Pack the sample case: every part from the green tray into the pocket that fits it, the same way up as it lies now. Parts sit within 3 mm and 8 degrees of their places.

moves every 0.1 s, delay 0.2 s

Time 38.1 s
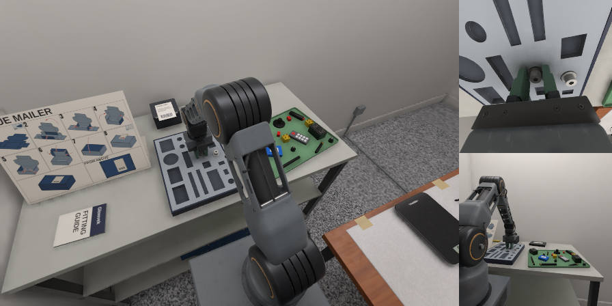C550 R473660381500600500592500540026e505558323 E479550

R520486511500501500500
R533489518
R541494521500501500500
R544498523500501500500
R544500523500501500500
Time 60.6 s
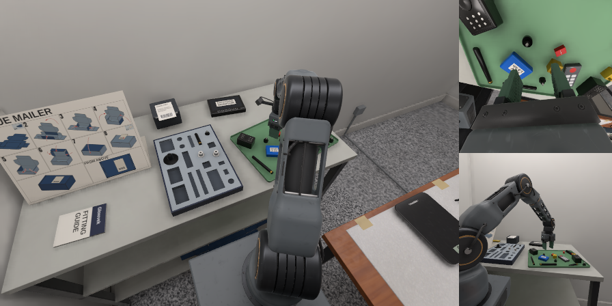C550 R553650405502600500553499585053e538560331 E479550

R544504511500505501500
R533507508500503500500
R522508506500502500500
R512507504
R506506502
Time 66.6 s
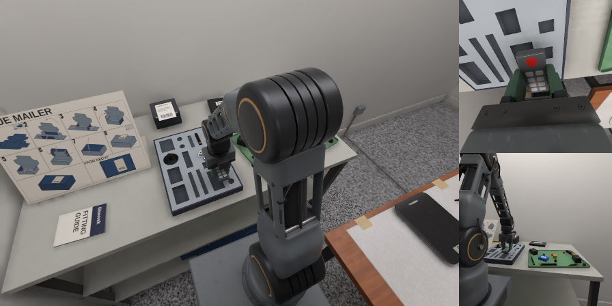C550 R492651354500600500592500540039e518541300 E479550

R499507500
R500504501
R500502500
R500501500
hold
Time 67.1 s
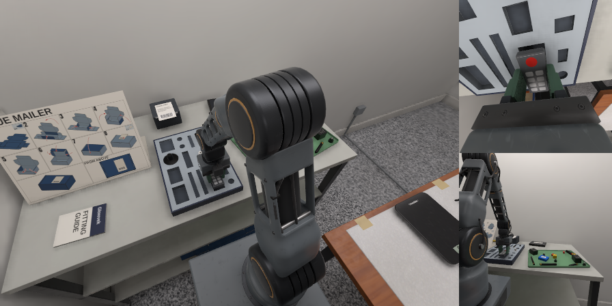C550 R489656353500600500592501540039e516543303 E479550

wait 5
R500501500
R500504500
R501505499
R501505499
R500505500
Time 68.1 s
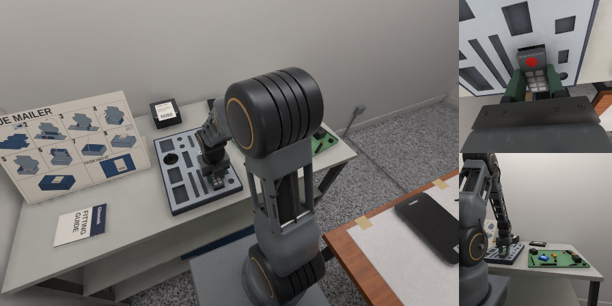C550 R489657353500600500592500540039e515543304 E479550

R500506500
R500505500
hold
hold
R500500500500501500518
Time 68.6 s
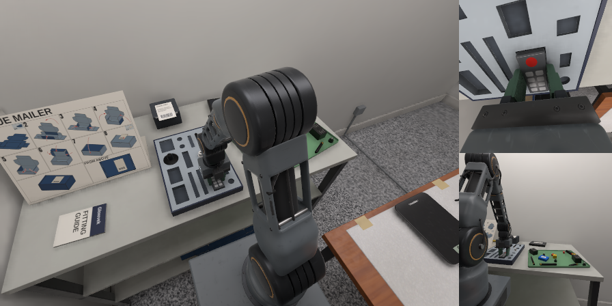C550 R489660352500600500592500540039e514544306 E479550

hold
hold
hold
hold
hold
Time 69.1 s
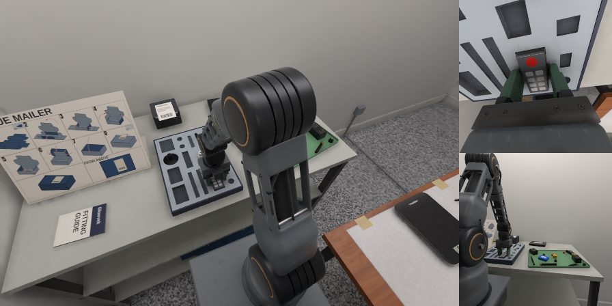C550 R489660352500600500592500540054e514544306 E479550

R500499500
R500493500
R502486501
R513481507
R525479515500499500500
R536486522
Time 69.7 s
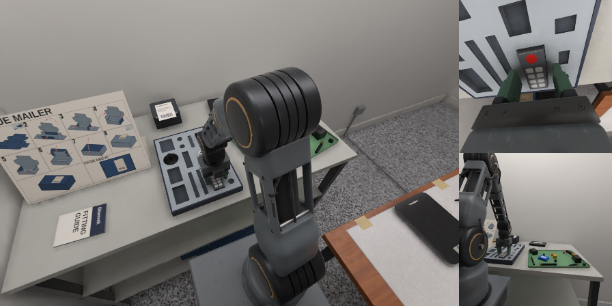C550 R489657352500600500592500540057e515543304 E479550

R542495525
R545500526
R546500527501499499500
R546500527501498499500
R546501526
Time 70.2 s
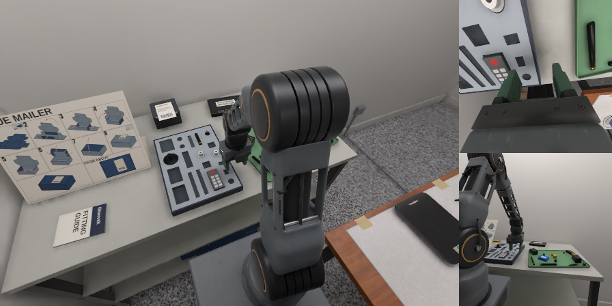C550 R509651364499600499592501540057e523542305 E479550

R545501526500499500500
R545501527
R546501527500499499500
R546501527500498499500
R545500526
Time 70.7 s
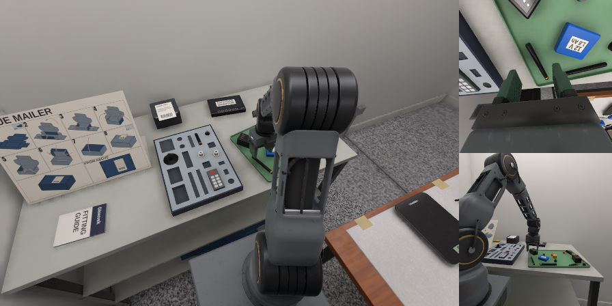C550 R534651379499600500591501542057e532547314 E479550

R546500526500499499500
R546501527
R545501527500499500500
R545501527
R545500527501499499500
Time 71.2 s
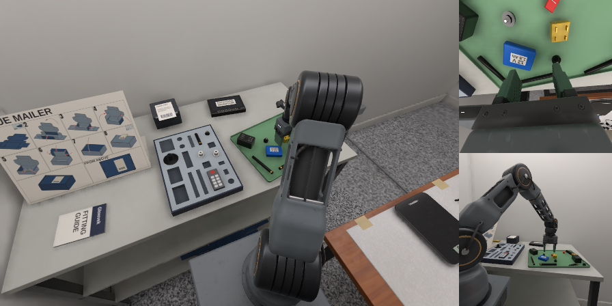C550 R559651394499600499590501545057e542555325 E479550

R545500526
R544501526500499499500
R543502525500499500500
R539502524
R531504519
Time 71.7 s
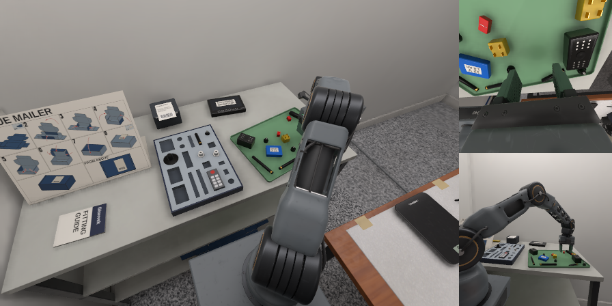C550 R584651409500600499589501546057e555571336 E479550

R521507513
R512508508
R506507504
R502505501
R501503501
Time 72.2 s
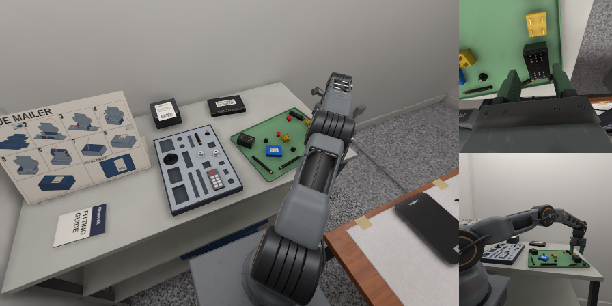C550 R599654418499600499588501547057e563591343 E479550

hold
R500501500
hold
hold
hold
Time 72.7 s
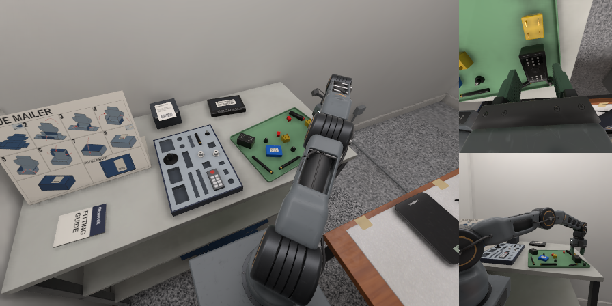C550 R599655419499600500588501547057e563593343 E479550

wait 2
R500507500
R500514500
R499516500500499500500
R499513500
R500507500
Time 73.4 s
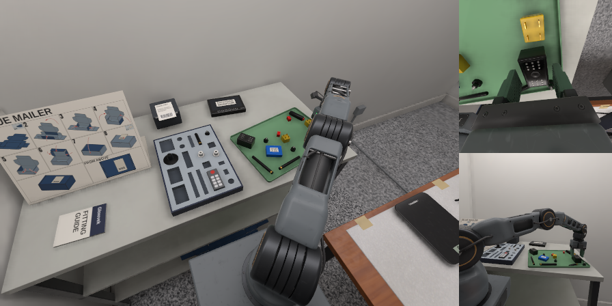C550 R599659418499600500588501547057e563594343 E479550

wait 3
R500500500500500500460
R500500500500500500460
R500500500500500500460
hold
R500500499500500500460
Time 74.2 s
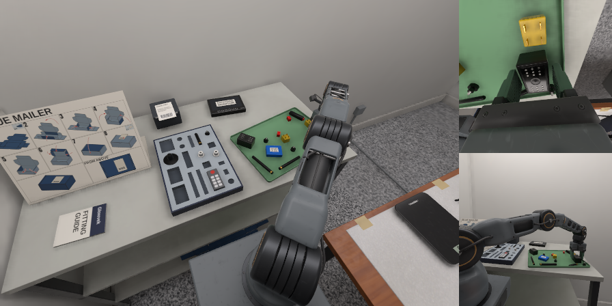C550 R599662419499600500588501548057e564595344 E479550

R500500499500500500460
R500500500500500500490
R500500500500500500490
R500499500500500500490
hold
R500494500
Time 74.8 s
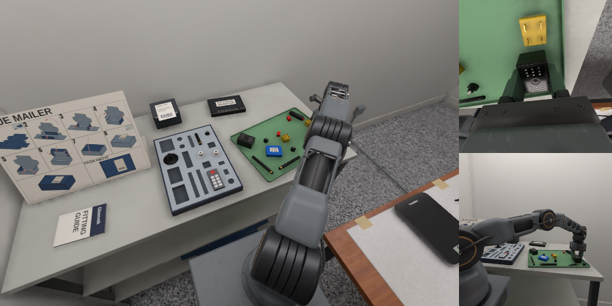C550 R599662418499600500588501548043e564595344 E479550

R500487500
R495476498
R488466493
R476466487
R464477480500501500500
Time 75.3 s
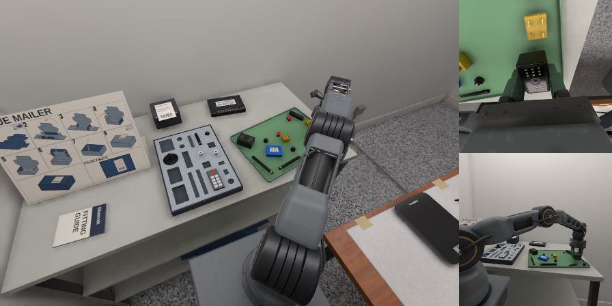C550 R598654417499600500588501548043e563591343 E479550

R456488476
R454495474
R454499474
R453500474499501500500
R453499474
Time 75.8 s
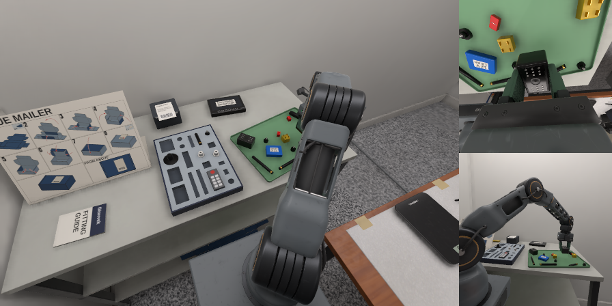C550 R576646405500600501588500547043e552565332 E479550

R453499474
R454499474500501501500
R454499474
R453500474
R454500475499501500500
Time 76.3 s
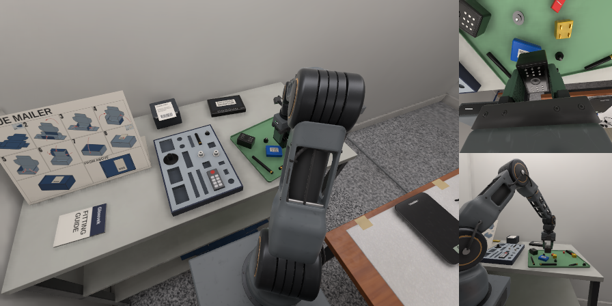C550 R551646390500600500589500545043e539552321 E479550

R454499475
R453499474500501501500
R453499475500501501500
R454500475
R453500475500501500500
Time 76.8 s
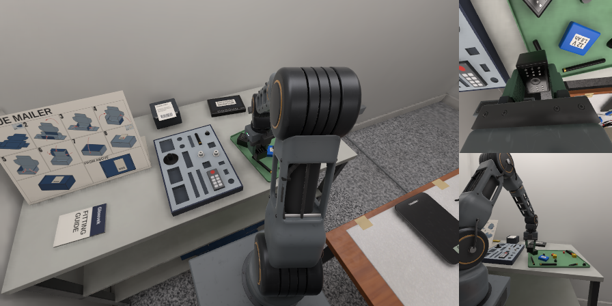C550 R525646375500600500590500543043e529544310 E479550

R453499474
R453499474499501501500
R453499475499501501500
R452500475
R453499475500501500500
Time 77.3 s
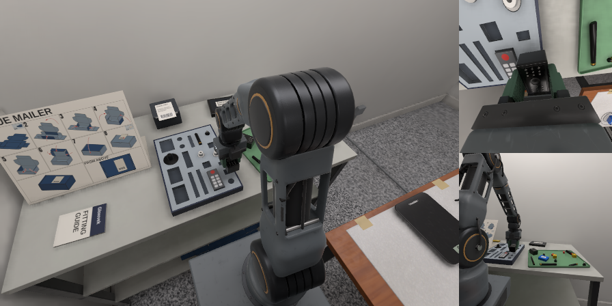C550 R499646360500600500591500542043e522541301 E479550

R453499475
R452500475
R454502476500501501500
R457504477
R464508481
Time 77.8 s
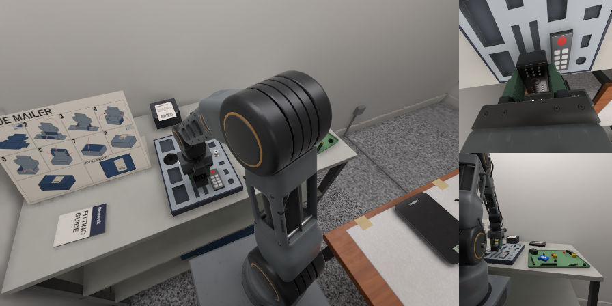C550 R474646346501600500591499540043e515541296 E479550

R475512487
R485512493
R492509498
R497506500
R499503500
